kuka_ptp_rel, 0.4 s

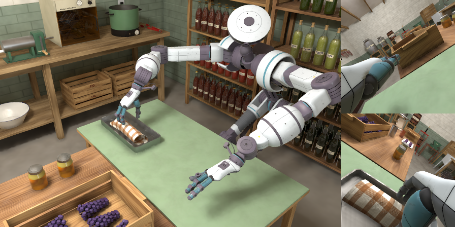R joints 123 35 -84 88 60 -69 49, 916 -94 896, 0 0 -100, 99 13 0, 79, tips 21 8 153, 30 108 155, 6 108 155. L joints -16 117 26 89 41 -16 77, 884 577 859, 35 3 -93, -93 -10 -35, 35, tips 73 -128 92, 38 -177 119, 7 -189 126. Torso joints 292. Base. Camera 1519 1295 1797, -46 -73 -50, -85 53 0

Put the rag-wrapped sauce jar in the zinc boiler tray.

R: PTP_REL {A1 3.49, A2 3.66, A3 1.51, A4 8.32, A5 2.41, A6 -5.43, A7 2.97}
R: GRIP(78.4)
L: PTP_REL {A1 0.16, A2 0.02, A3 -0.12, A4 0.01, A5 0.11, A6 0.03, A7 -0.06}
L: GRIP(35.2)
